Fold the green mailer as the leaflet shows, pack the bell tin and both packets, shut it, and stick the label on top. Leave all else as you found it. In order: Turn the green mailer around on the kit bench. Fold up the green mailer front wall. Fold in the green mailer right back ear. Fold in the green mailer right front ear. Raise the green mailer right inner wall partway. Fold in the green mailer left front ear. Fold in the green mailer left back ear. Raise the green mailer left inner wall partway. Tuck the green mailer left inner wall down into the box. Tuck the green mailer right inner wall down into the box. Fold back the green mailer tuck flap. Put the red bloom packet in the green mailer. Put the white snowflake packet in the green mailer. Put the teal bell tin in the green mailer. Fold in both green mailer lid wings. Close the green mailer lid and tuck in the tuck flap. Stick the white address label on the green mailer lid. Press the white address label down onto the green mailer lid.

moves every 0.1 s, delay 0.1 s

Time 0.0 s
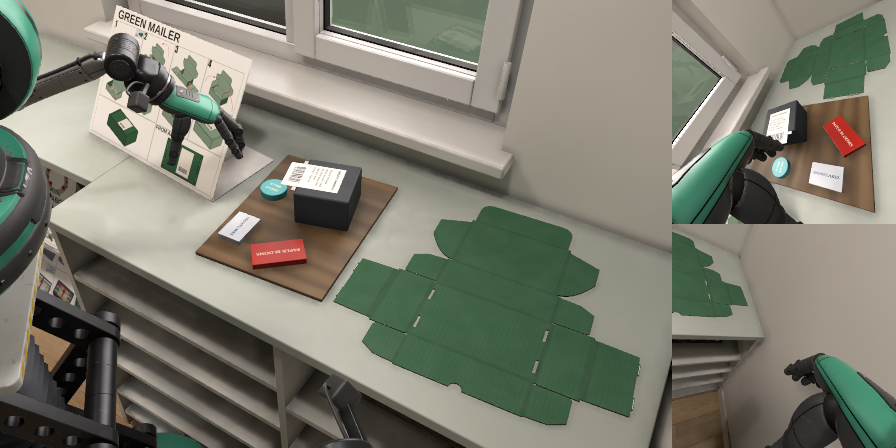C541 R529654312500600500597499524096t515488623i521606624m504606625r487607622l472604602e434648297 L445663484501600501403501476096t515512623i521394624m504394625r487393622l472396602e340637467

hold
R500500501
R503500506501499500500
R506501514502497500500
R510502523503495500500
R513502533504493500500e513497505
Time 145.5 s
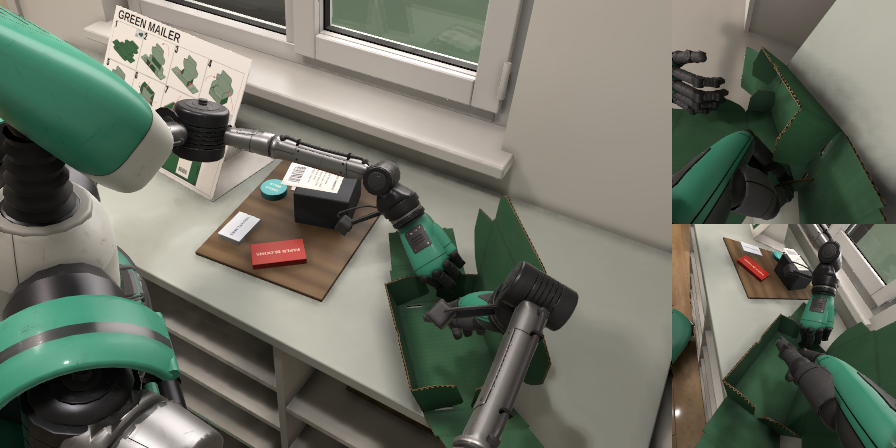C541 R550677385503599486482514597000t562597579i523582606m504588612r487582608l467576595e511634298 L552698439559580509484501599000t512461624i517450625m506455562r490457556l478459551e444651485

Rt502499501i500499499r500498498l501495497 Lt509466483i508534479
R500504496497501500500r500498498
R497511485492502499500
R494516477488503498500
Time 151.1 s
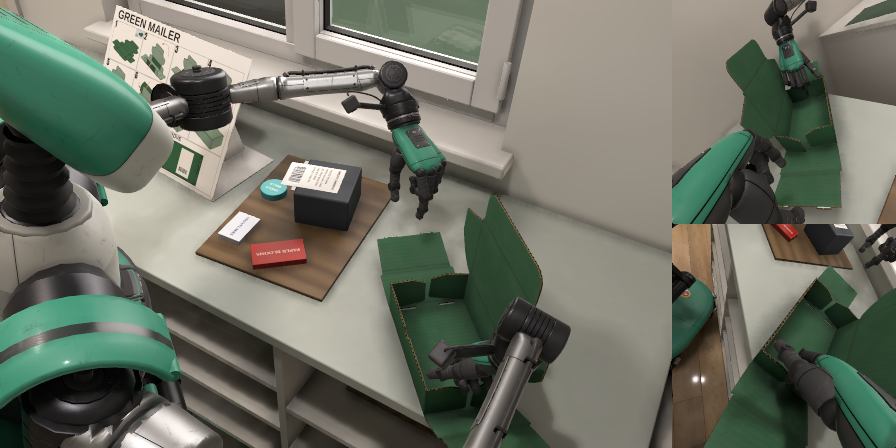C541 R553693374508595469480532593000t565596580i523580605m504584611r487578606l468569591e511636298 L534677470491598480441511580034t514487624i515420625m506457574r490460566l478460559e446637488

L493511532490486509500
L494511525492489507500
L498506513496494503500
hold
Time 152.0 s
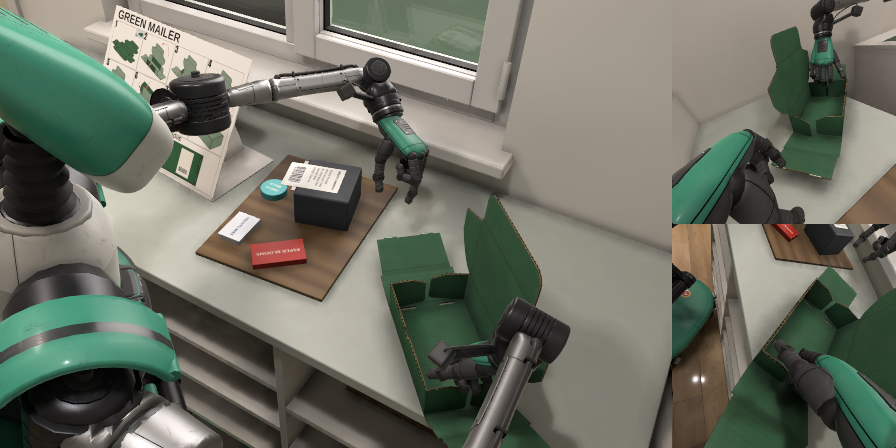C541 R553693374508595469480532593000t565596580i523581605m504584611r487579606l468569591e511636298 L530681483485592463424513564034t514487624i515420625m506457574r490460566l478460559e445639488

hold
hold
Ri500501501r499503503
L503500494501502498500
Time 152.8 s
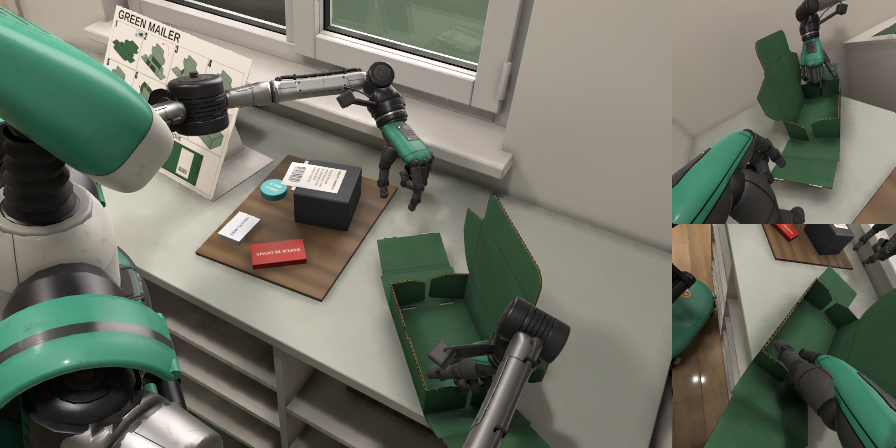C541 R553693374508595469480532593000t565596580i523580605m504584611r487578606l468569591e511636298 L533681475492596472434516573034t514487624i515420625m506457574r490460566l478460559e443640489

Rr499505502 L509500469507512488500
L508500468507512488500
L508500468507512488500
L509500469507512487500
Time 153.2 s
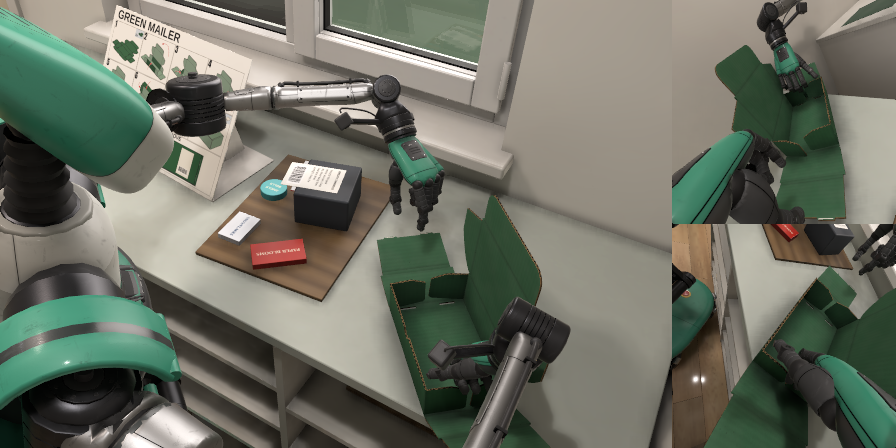C541 R553693374508595469480532593000t565596580i523580605m504584611r487578606l468569591e511636298 L537681462505598483451517586034t514487624i515420625m506457574r490460566l478460559e443641489

L509500469507512487500e503500498
L509501468507512488500
Ri500501500 L509503468507512488500
L510511470507510490500
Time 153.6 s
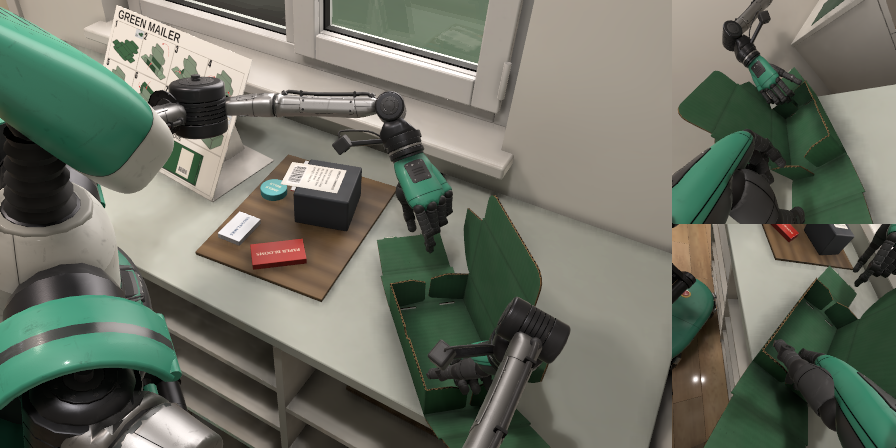C541 R553693374508595469480532593000t565596580i523580605m504584611r487578606l468569591e511636298 L540681450519598491468515594034t514487624i515420625m506457574r490460566l478460559e444641488

L512525475505507493500
L512534479502504496500
Ri500501501 L509534483
L507524486
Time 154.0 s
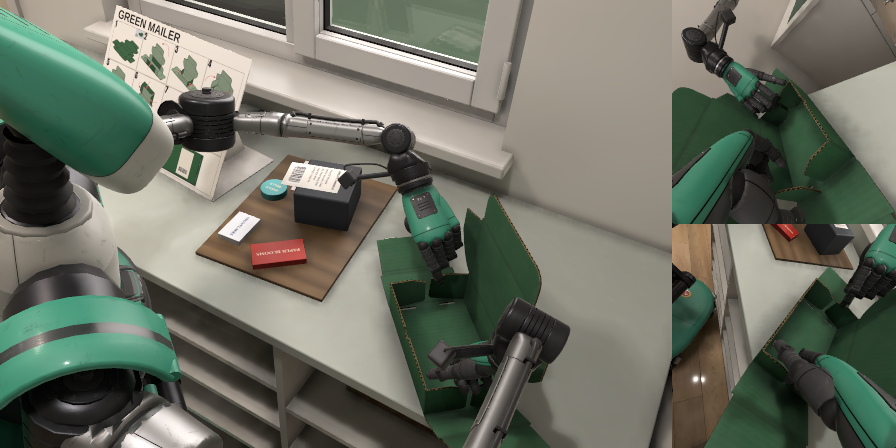C541 R553693374508595469480532593000t565596580i523580605m504584611r487578606l468569591e511636298 L545690439529596495480511597034t514487624i515420625m506457574r490460566l478460559e448646483

L505512487e505501494
L504503487
L503500487
L503501489
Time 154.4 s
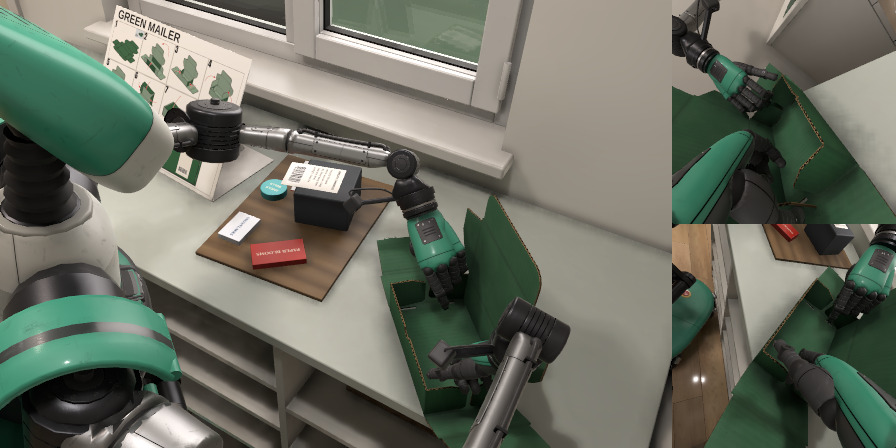C541 R553693374508595469480532593000t565596580i523581605m504584611r487578606l468569591e511636298 L547696433530595495480511597034t514487624i515420625m506457574r490460566l478460559e451648480

L503501493
Rr499503502 L502500497
hold
L500496501
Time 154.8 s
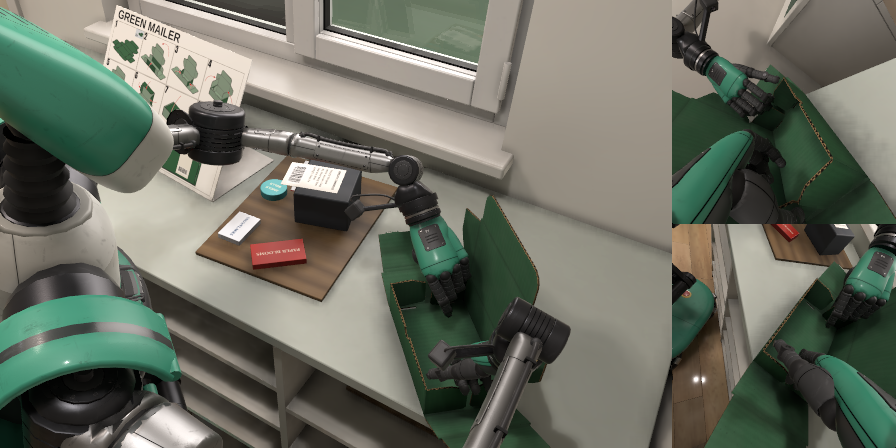C541 R553693374508595469480532593000t565596580i522580605m504584611r487579606l468569591e511636298 L547696430530595495480511597034t514487624i515420625m506457574r490460566l478460559e452648479

Ri501501501 L498489505
L495478510
L491466514500499501500
L489463518499497503500
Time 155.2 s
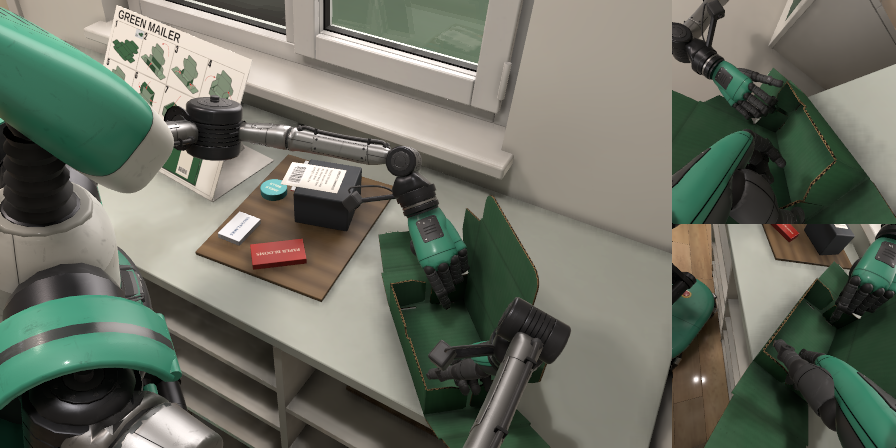C541 R553693374508595469480532593000t565596580i523580605m504584611r487578606l468569591e511636298 L545689432530595495480511597034t514487624i515420625m506457574r490460566l478460559e449644483

Rr498503502 L489470525497493508500
Ri501502500 L491482529495491511500e492487511
L492491530495489513500
L493496530495488513500
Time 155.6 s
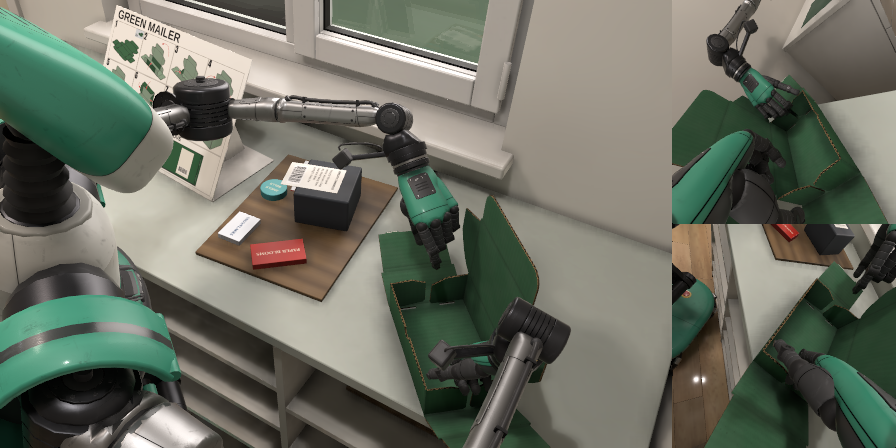C541 R553693374508595469480532593000t565596580i523580605m504584611r487578606l468569591e511636298 L540678441522597494471513595034t514487624i515420625m506457574r490460566l478460559e446640487

Ri502502501 L493496530495489513500
L493497530495489513500
L493498529495488513500
L493500529495488512500
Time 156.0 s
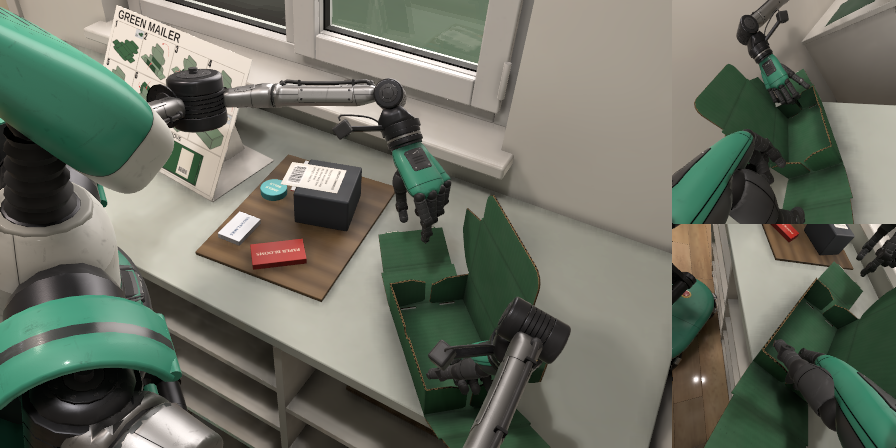C541 R553693374508595469480532593000t565596580i524580604m504584611r487578606l468569591e511636298 L536676454505599488453512587034t514487624i515420625m506457574r490460566l478460559e443638489

L493502530494488511500
Ri500502502 L493505530493488510500e494498504
Rr498504501 L493508530492488509500
L493510530491487508500
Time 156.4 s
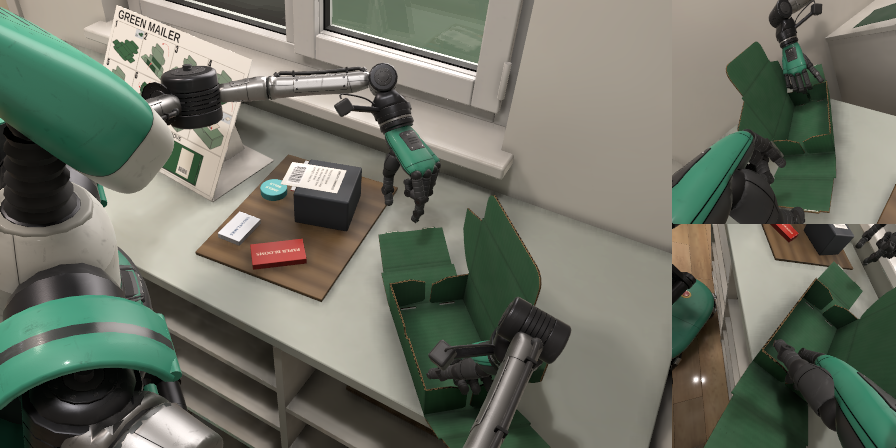C541 R553693374508595469480532593000t565596580i523581605m504584611r487578606l468569591e511636298 L531676468490597477434511574034t514487624i515420625m506457574r490460566l478460559e440638492

L492512530490487507500
L494509525492489506500
L497506513
hold
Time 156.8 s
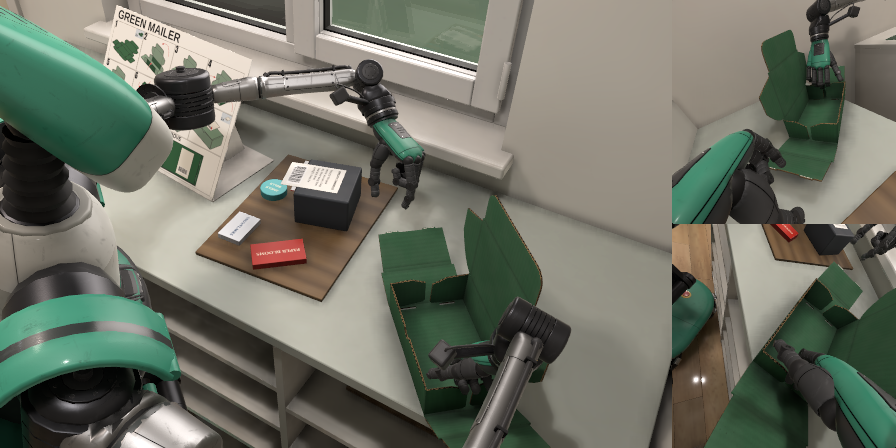C541 R553693374508595469480532593000t565596580i523580605m504584611r486579605l468569591e511636298 L528680478487592464422513562034t514487624i515420625m506457574r490460566l478460559e437640493

Rr499503502 L502500499500500500500
Ri501501501
Rr499502503
hold
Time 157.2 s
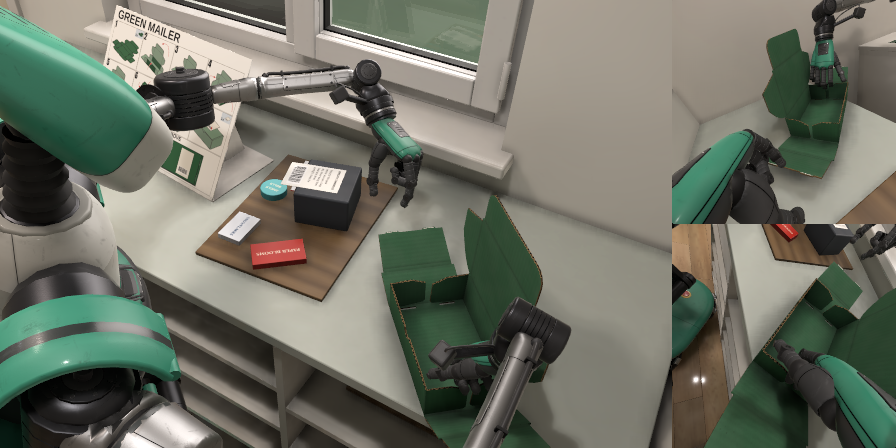C541 R553693374508595469480532593000t565596580i523580605m504584611r487579605l468569591e511636298 L528680478487592463422513561034t514487624i515420625m506457574r490460566l478460559e437640493

L501511500500500501500
L501532500499499503500
L502544497498498504500
Ri501502500 L503541491498497503500e504514494
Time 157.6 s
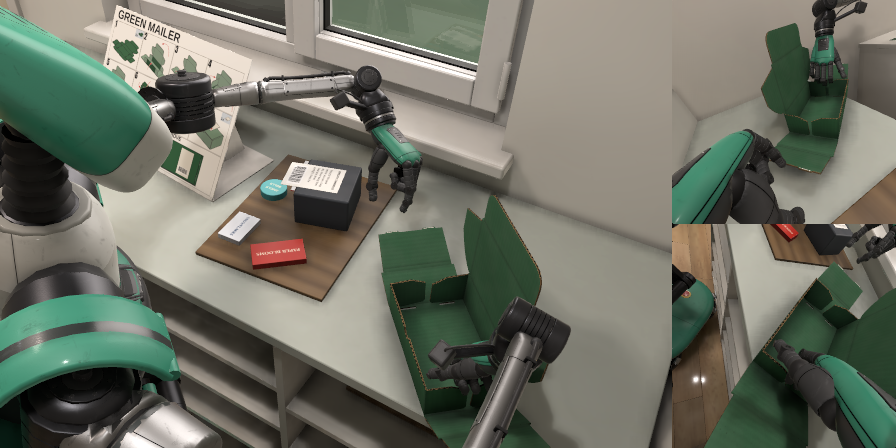C541 R553693374508595469480532593000t565596580i523580605m504584611r487578606l468569591e511636298 L528689478484591462421512560034t514487624i515420625m506457574r490460566l478460559e439644490

L504526483498498501500
L505507477498499498500
L506490475498501496500
Rr498504502 L505480478498503495500
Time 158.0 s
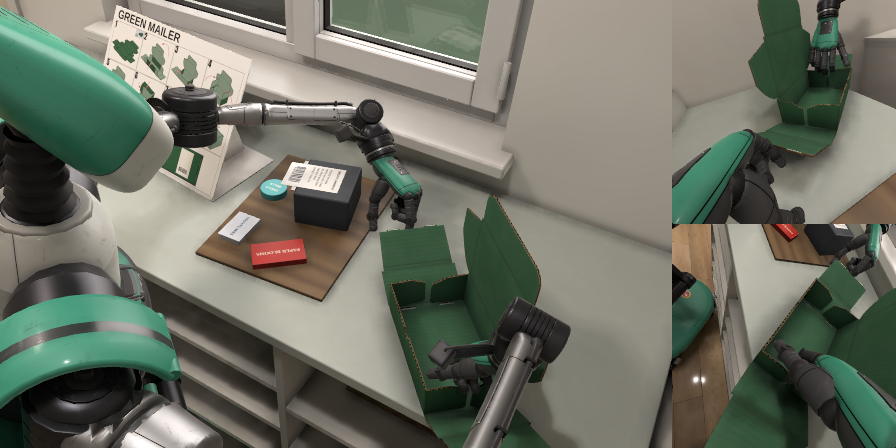C541 R553693374508595469480532593000t565596580i523580605m504584611r487577606l468569591e511636298 L529697472485590459419513558034t514487624i515420625m506457574r490460566l478460559e439647490

L506477478498504493500
L507479476498506491500
Rr499505502 L508482474498508490500i501499500
L509486473498509488500
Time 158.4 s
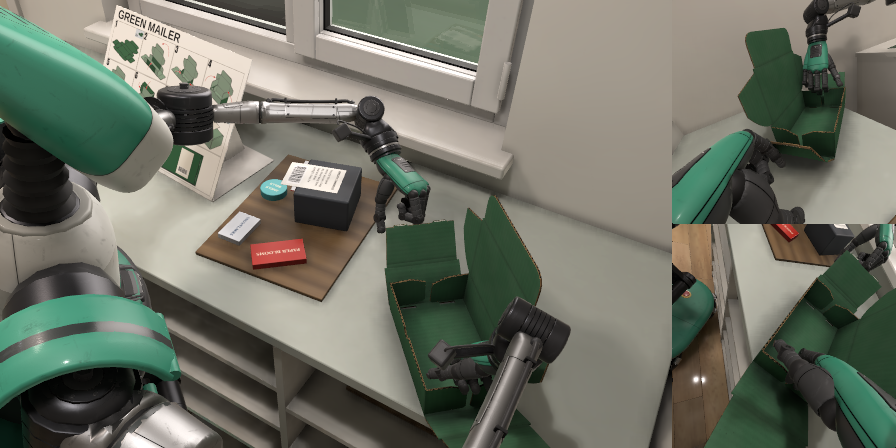C541 R553693374508595469480532593000t565596580i523580604m504584611r487578606l468569591e511636298 L532687461493590457426524563034t514487624i515420625m506457574r490460566l478460559e437647491

Ri500502501 L509489473498510486500e505503496
Rr499504501 L509492475498511486500
Ri500502502 L509495477497511486500
Rr498504501 L509500478496511487500
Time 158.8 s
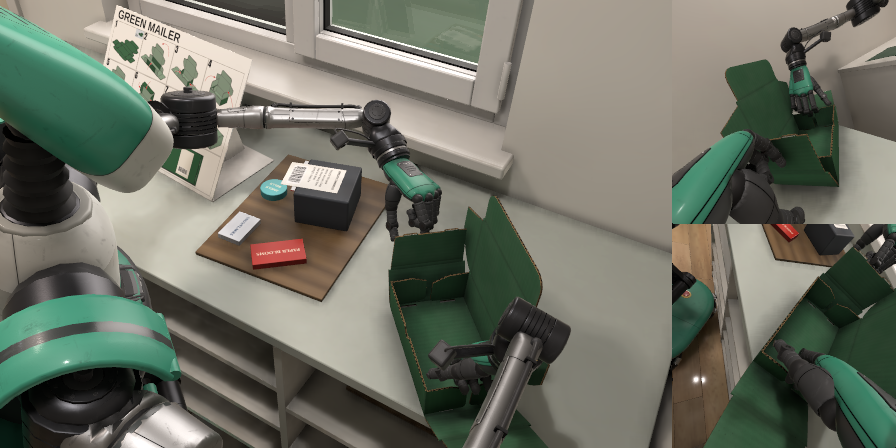C541 R553693374508595469480532593000t565596580i523581605m504584611r487579606l468569591e511636298 L535682450504589455443539572034t514487624i515420625m506457574r490460566l478460559e440649488

L508504480496511487500i500499500
Ri501501501r498503502 L508507483497512488500
L508511485498513489500
L509511484499512491500i499498500
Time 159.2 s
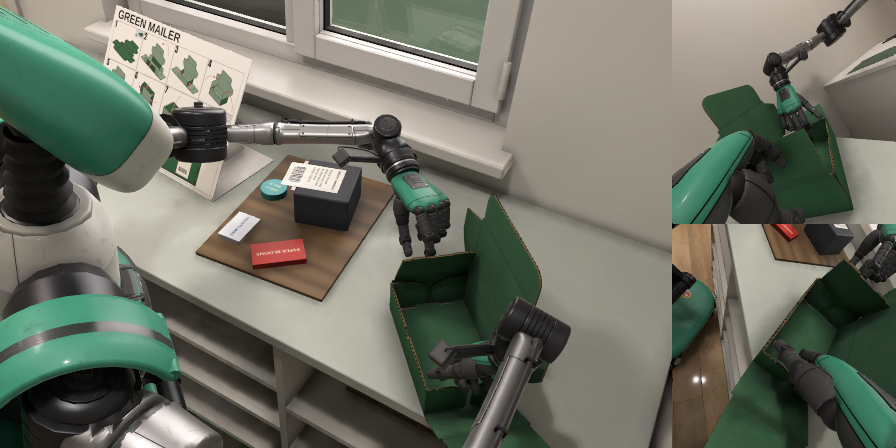C541 R553693374508595469480532593000t565596580i523581605m504584611r487579605l468569591e511636298 L538683442512586450462551577033t514487624i516421625m506457574r490460566l478460559e444653483

Ri502501501 L509512482501510494500i499497501
Rr499502503 L508512480504507497500
L506510484507504500500
Ri501502500 L502508494508501501500
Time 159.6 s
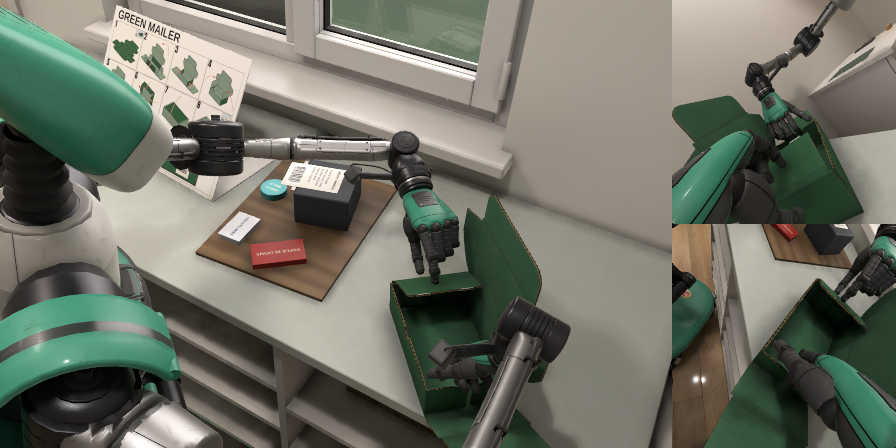C541 R553693374508595469480532593000t565596580i523580605m504584611r487578606l468569591e511636298 L542688434512585450480552583034t514487624i515419626m506457574r490460566l478460559e453653474

L500506503508500502500
L500505507508500502500
L500504507509500503500i501503499e501490505
L500506506509499502500i501504499
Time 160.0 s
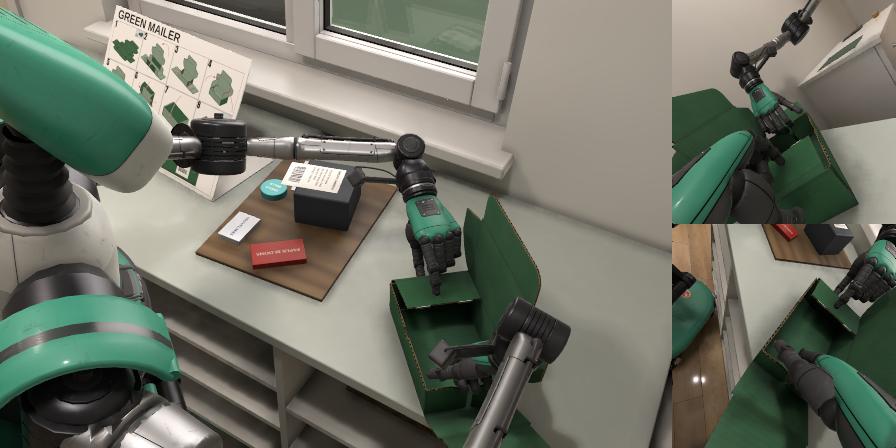C541 R553693374508595469480532593000t565596580i523580605m504584611r487578606l468569591e511636298 L541690435510590458479543588036t514487624i514416626m506457574r490460566l478460559e453652475

Rr498504502 L501507505508499502500i501505499
Ri501502501 L501507504507500502500
Rr498504501 L501507503507500502500i500505500
L501509502507500502500i500507500
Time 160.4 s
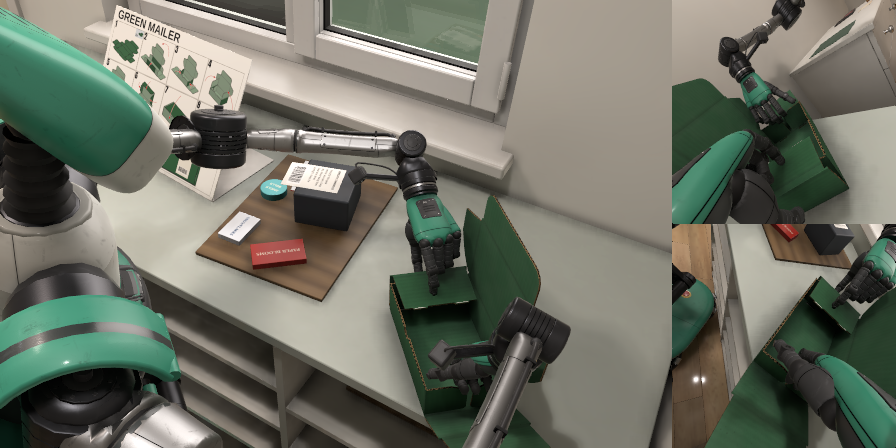C541 R553693374508595469480532593000t565596580i523581605m504584611r487578606l468569591e511636298 L541692437508595470478531592036t515487624i515415625m506457574r490460566l478460559e453649477

Rr499504501 L501510503508500502500i501509500
L501509504508500503500i501510500
L500508506508500503500i501512500
L500507506509500503500i501513500
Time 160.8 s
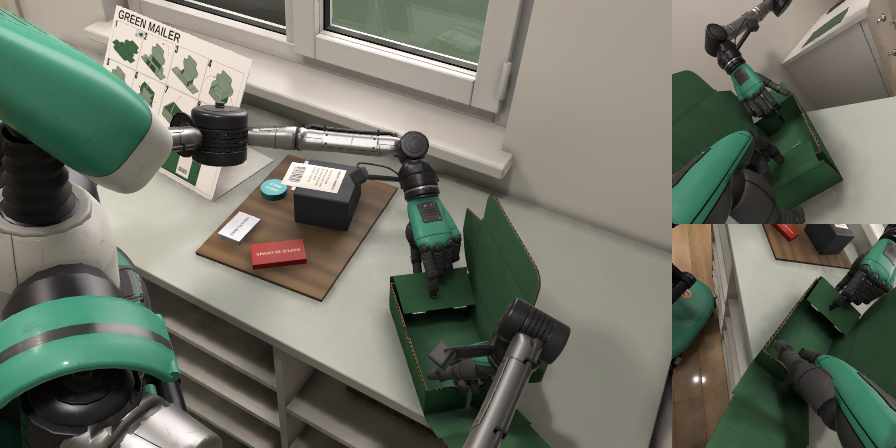C541 R553693374508595469480532593000t565596580i523581605m504584611r487579605l468569591e511636298 L541693438505598479477522595037t515487624i515414625m506457574r490460566l478460559e454647476

Ri500501501r499503502 L500507507508500502500i501515500
Li502517500
R501508499 Li502518500
L501506505502499501500i502520500
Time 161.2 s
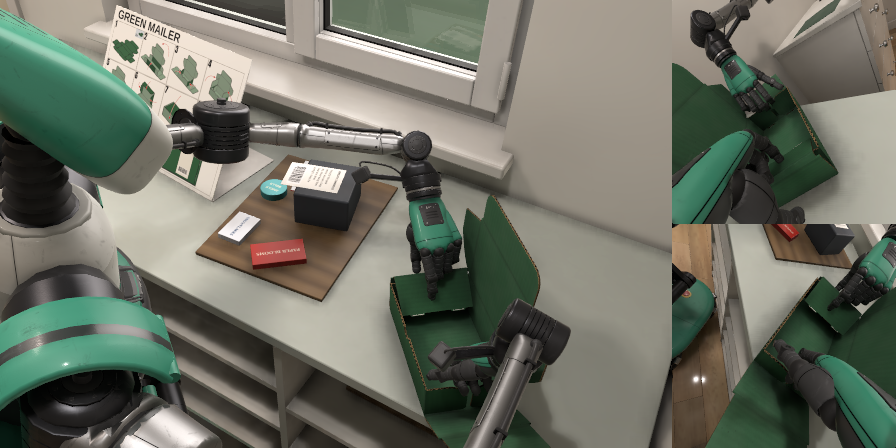C541 R553693373508595469480532593000t565596580i523581605m504584611r487579605l468569591e511636298 L541694439504599486477515596037t515487624i514413625m506457574r490460566l478460559e455646476

Rr499503503 Li502521499
Ri500500501 Li502522499
Li502522498
Li502523498
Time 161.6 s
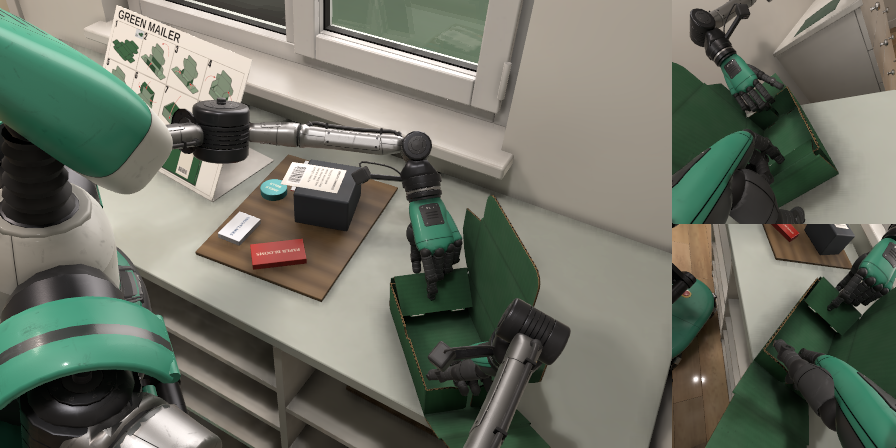C541 R553693374508595469480532593000t565596580i523581605m504584611r487578606l468569591e511636298 L541694438504599486477514596037t515487624i515414625m506457574r490460566l478460559e455646476

hold
Rr499501501
hold
Ri500501500 L501503504501500501500t501497500i501506499
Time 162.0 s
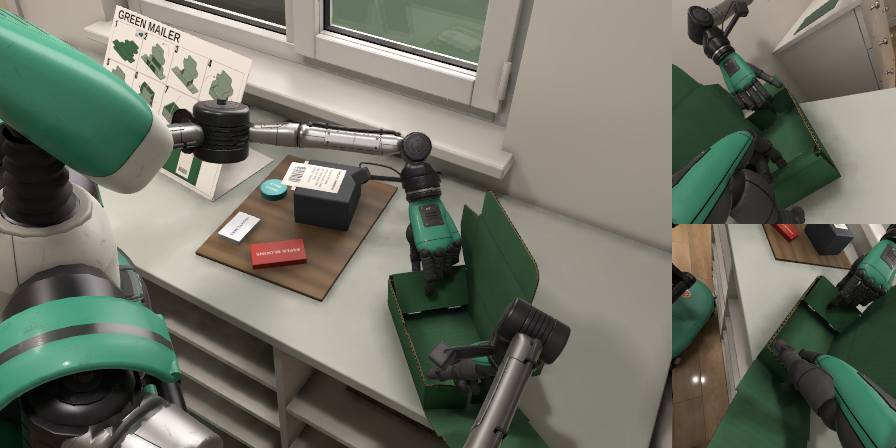C541 R553693374508595469480532593000t565596580i523580605m504584611r487580607l468569591e511636298 L541694439504599487477514596032t514487624i515423626m506457574r490460566l478460559e455646477

L501502504502500501500t501496501i500502500
Ri500502500r500500501 L501501503503500501500t500496500i500501500
L501501501t500496500i500501500
Rr500500501 L501501499t500495500i500500499
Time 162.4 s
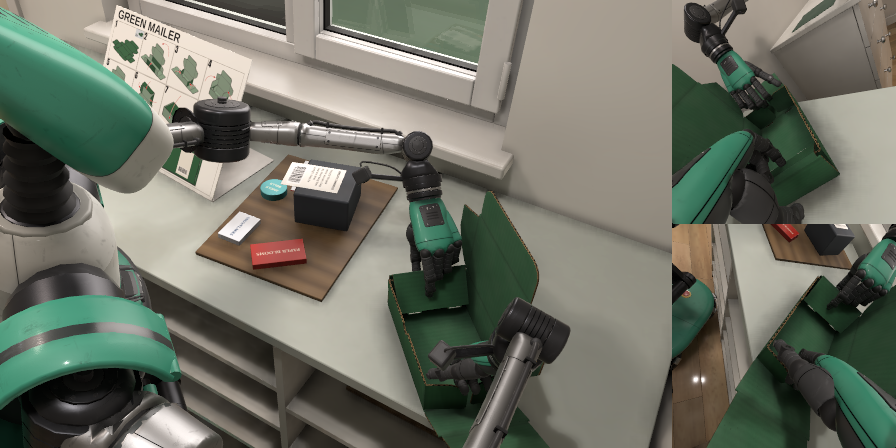C541 R553693374508595469480532593000t565596580i523581605m504584611r487579606l468569591e511636298 L541694439503599489477511597030t515483624i515419626m506457574r490460566l478460559e455645476

L502501498
Ri501501500 L502501498t500496500
L502501497t500496500i500501501
Rr499500501 L502501496t500496500i500500501
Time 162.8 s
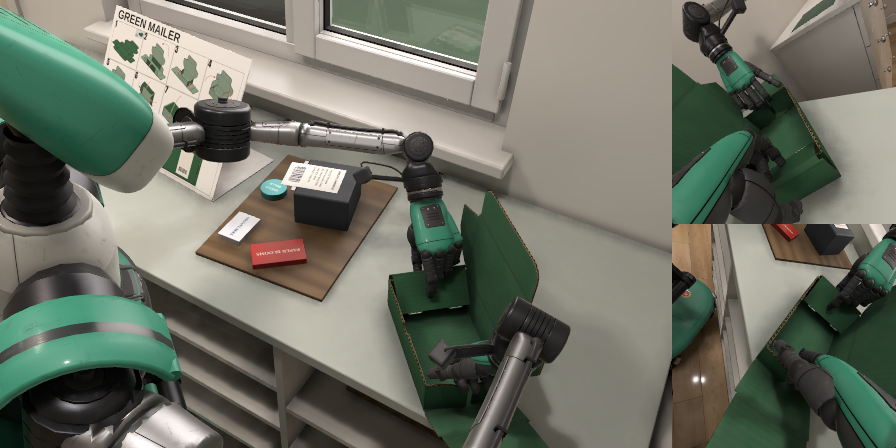C541 R553693374508595469480532593000t565596580i523581605m504584611r487579606l468569591e511636298 L541694439503599490477511597026t515478624i515419625m506457574r490460566l478460559e455645476

L502501496
Ri500500501r499500500 L502501497t500497500
L502500497t500497500
L502500496t499496500
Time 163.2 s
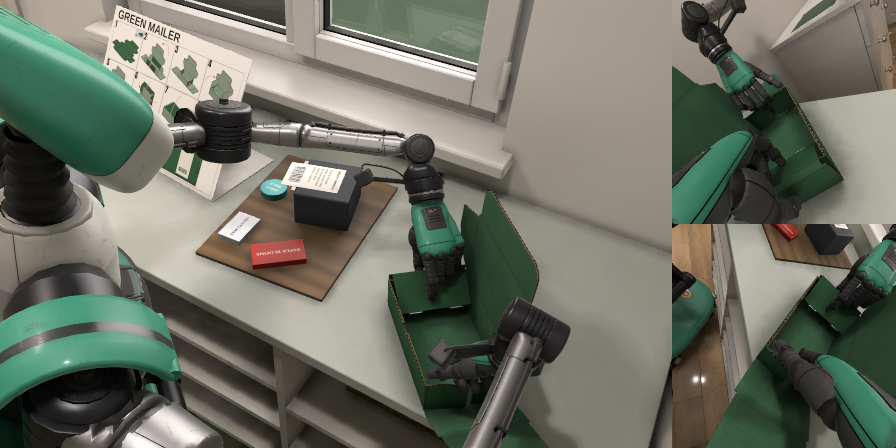C541 R553693374508595469480532593000t565596580i523580605m504584611r487578606l468569591e511636298 L541694437503599490477511597022t515474624i515419626m506457574r490460566l478460559e456645476

Rr499500501 L502501496t499499500
Lt501490497i501511499m500500499r500500499
L501502498499500500500t502477492i502525495m500500497r500500497l500500498
L501502498498500500500t504466486i504535490l501500497
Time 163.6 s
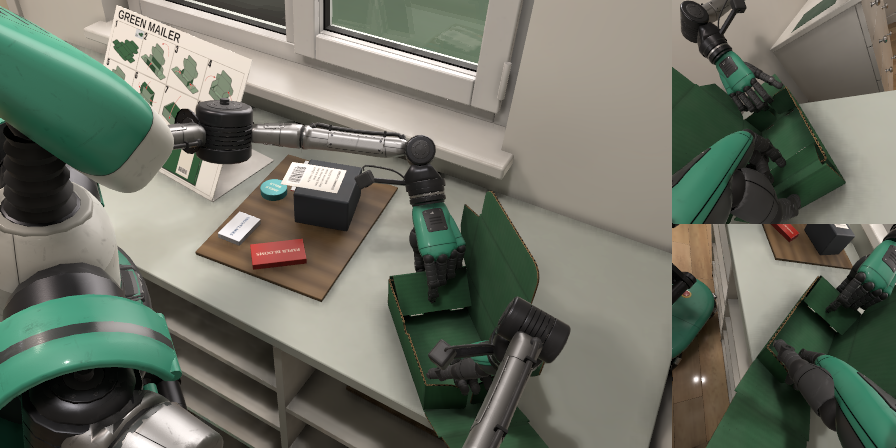C541 R553693374508595469480532593000t565596580i523580605m504584611r487578605l468569591e511636298 L541694436503599489477511597013t516470623i516427625m506457573r490460565l478460559e456645475

Ri501502501 L502502497i503526492m500500497r500500497
Lt503470487i502519494m500500497r500500497l501499498
Ri501503501r499502502 Lm500500497r500500497l500500498
Lt503474488i503517493m500500497r500500497l500500498
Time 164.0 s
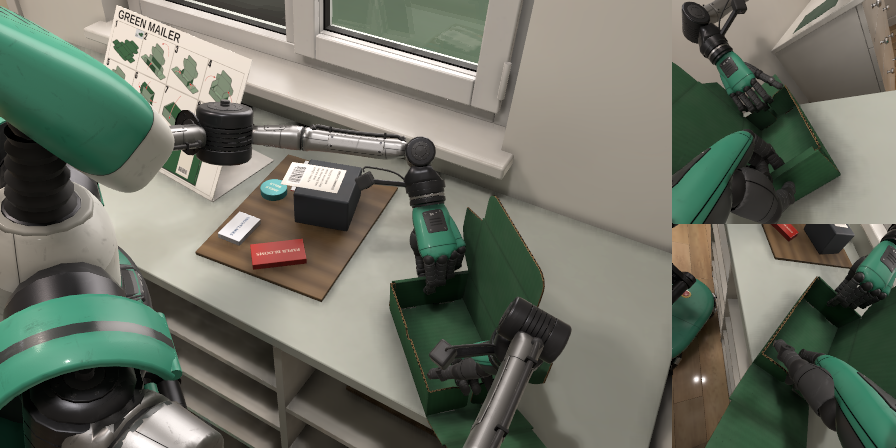C541 R553693374508595469480532593000t565596580i523579605m504584611r487576605l468569591e511636298 L542695436503599488477512596000t516458621i516440622m506457569r490460562l479460556e456646475

Ri501503501r499503502 Lt504474488i504520492m500500497r500500497l500500498
Lm500500497l500499498
Rr499504502 Li502521491m500500497r500499497l500499498
hold
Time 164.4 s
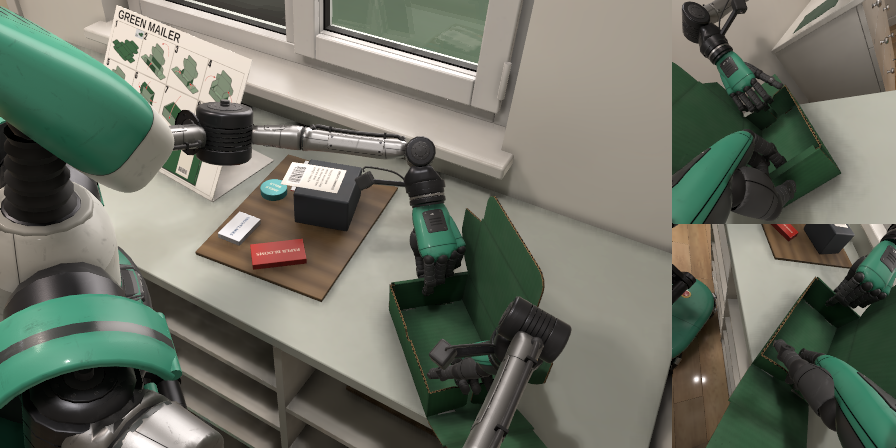C541 R553693374508595469480532593000t565596580i523580605m504584611r487577606l468569591e511636298 L542695436503599488477512596000t518457622i519439624m506456566r490460559l479459553e456646475

L501500498499500500500m500499498l500499498
Rr499504501 L500499501496500499500r499499499
L500498502494500498500
L500499502492500498500
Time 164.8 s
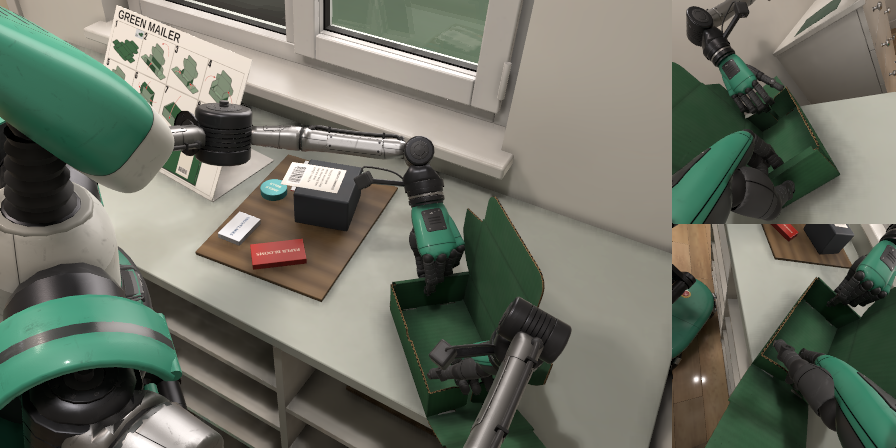C541 R553693374508595469481532593000t565596580i523580605m504584611r487578606l468569591e511636298 L541694436504599485477516596000t516456622i516439624m506456563r490459557l478458551e455646475

L500500502491500498500m500499499r500498499e497504502
L501501502490500498500
L501500502490500498500i505524489
L500501502491499498500
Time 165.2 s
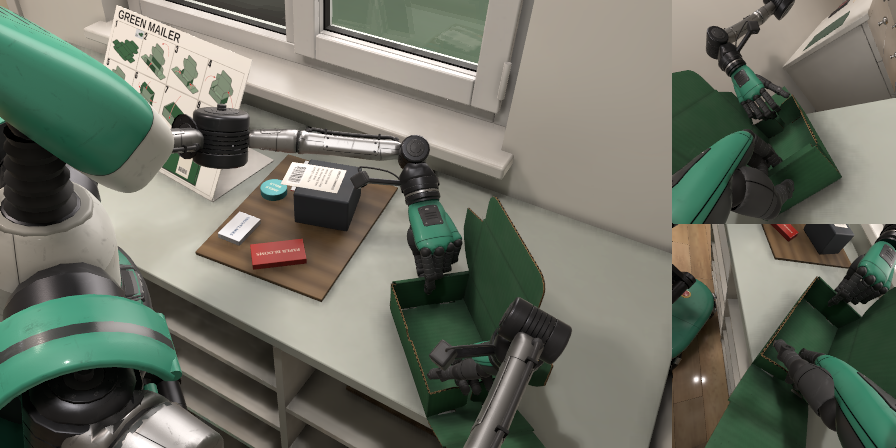C541 R553693374508595469481532593000t565596580i523580605m504584611r487579606l468569591e511636298 L541694436507596472478529593000t516455621i515437624m506455562r490457556l478458551e454648476

Rr500502502 L501501502491499498500
Ri501502502 L501501502492500498500
L501500501493500498500t504479489
Rr499502501 L500500501495500499500
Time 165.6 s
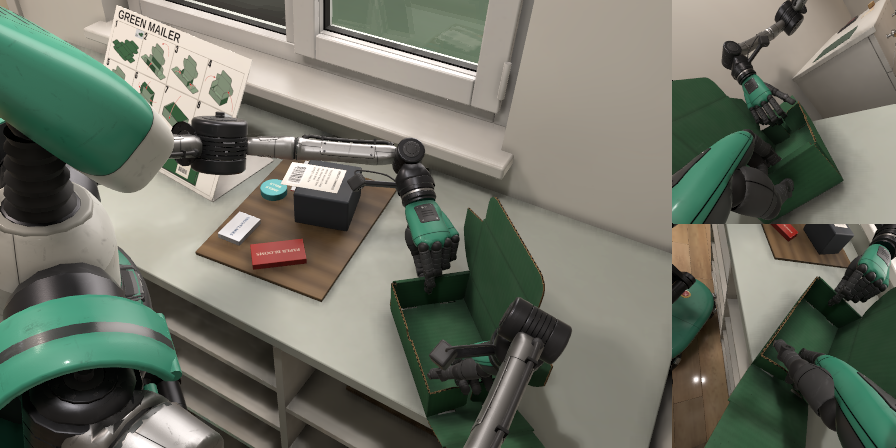C541 R553693374508595469481532593000t565596580i523580605m504584611r487579606l468569591e511636298 L541694437510592461479540589000t516455621i515436624m506455562r490457556l478458551e453652475

hold
L501500500498500500500
Rr499501501
hold
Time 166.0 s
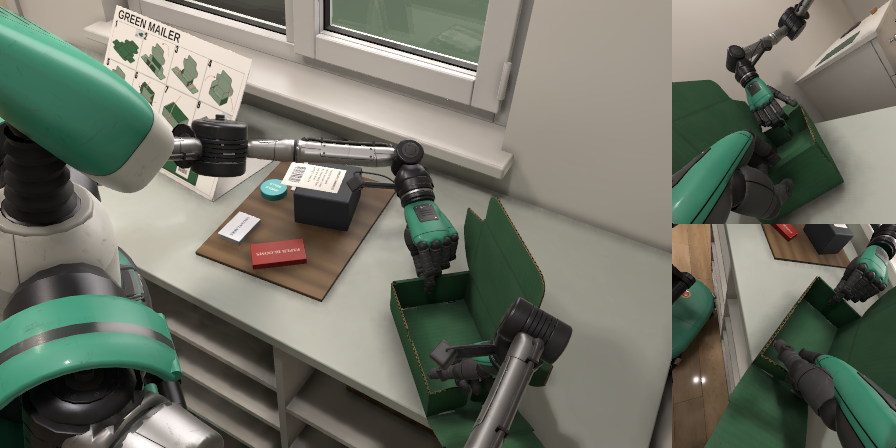C541 R553693374508595469481532593000t565596580i523580605m504584611r487579606l468569591e511636298 L541694437510590458479543588000t516455621i515436624m506455562r490457556l478458551e453653475

Ri501502501
hold
Lt504480490i505527488
L500498500
hold
L500499500
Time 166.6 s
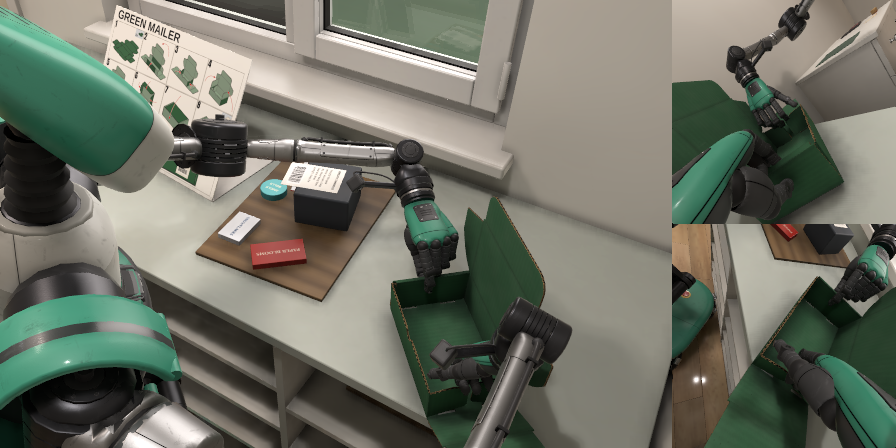C541 R553693374508595469480532593000t565596580i523580605m504584611r487578606l468569591e511636298 L541694436510590458479543588000t515455621i515436624m506455562r490457556l478458551e453653475

Ri501503501
hold
L500500500500500500500t504481490i505526488
L501500499505500501500t504483491i505524489
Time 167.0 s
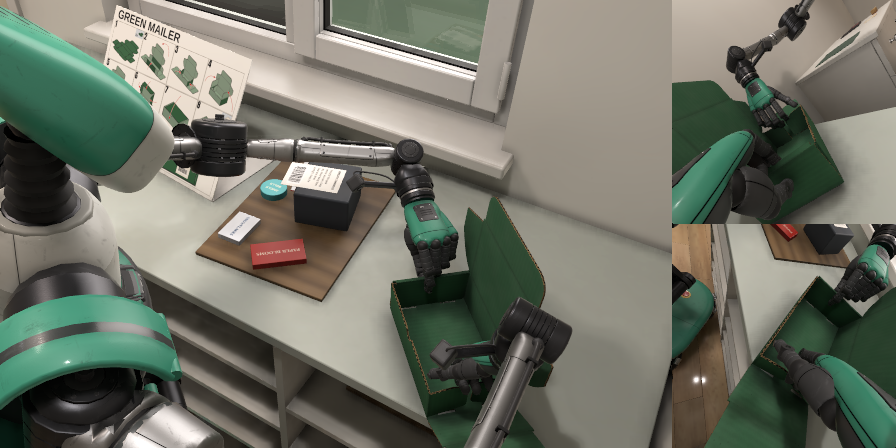C541 R553693374508595469480532593000t565596580i523581605m504584611r487578606l468569591e511636298 L541694436510590458479543588000t515455621i515436624m506455562r490457556l478458551e453653475

L501499498510500503500t504484493i505523490
L501499497514500503500t502485493i502523490
Ri501502501 L501501497515500504500t498485493
L501503497514500504500
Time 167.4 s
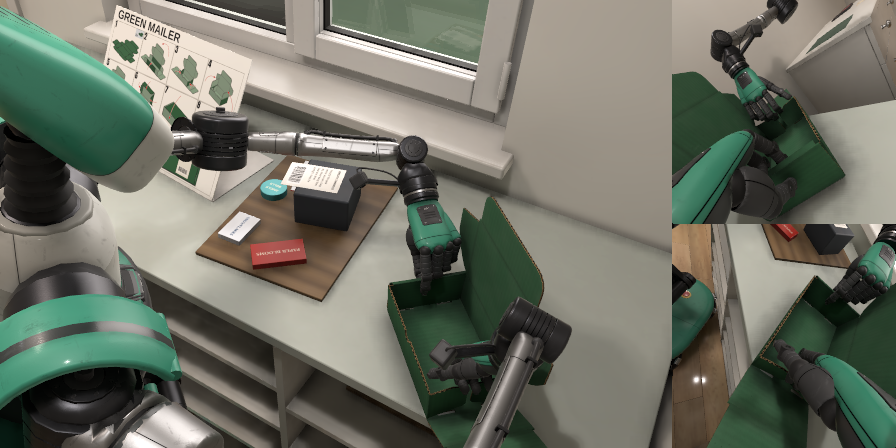C541 R553693374508595469480532593000t565596580i523581605m504584611r487578606l468569591e511636298 L541694436506597476477525594000t519456622i521438624m506455562r490457556l478458551e454648476

L502504496513501503500t499482492i499522490
Ri501501501r499502501 L502505496511501502500
L502506496510500502500t501480491i500520491e506491497
L502509497509500502500e505493497
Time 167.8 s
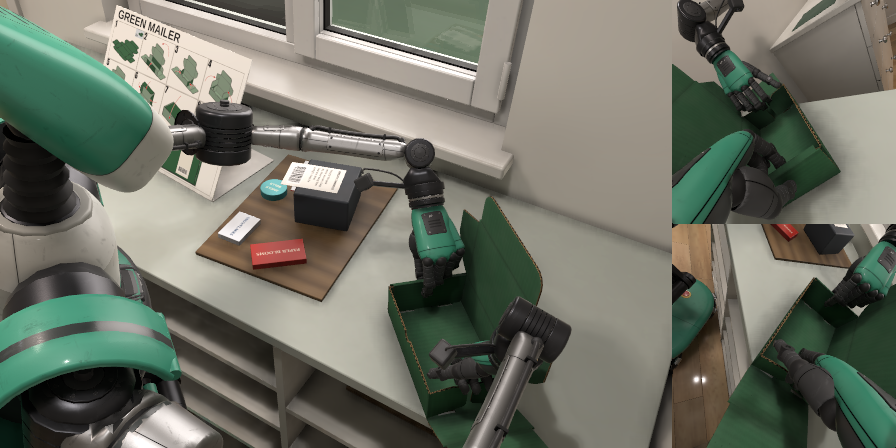C541 R553693374508595469481532593000t565596580i523581605m504584611r487578606l468569591e511636298 L541695436502600493477507597000t518458622i518440623m506455562r490457556l478458551e456644475

L502512497507500502500i501518493e505496496
L502514498505500502500t502480491e504500495
L502517498504500502500t501478490
L502519498504500502500
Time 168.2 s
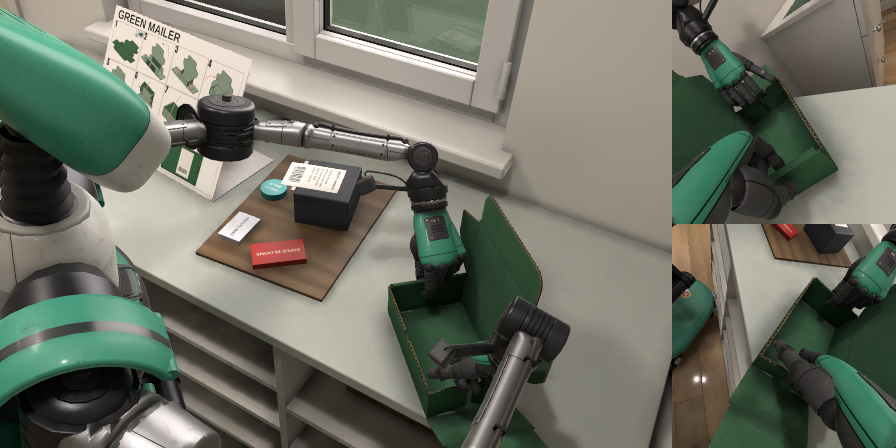C541 R553693374508595469481532593000t565596580i523581605m504584611r486578606l468569591e511636298 L541696435501600500476500597000t517458622i516440623m506455562r490457556l478458551e458642474

L502521498505500502500
L502521498505500502500
L502522498505500502500
Ri502501502 L502522499
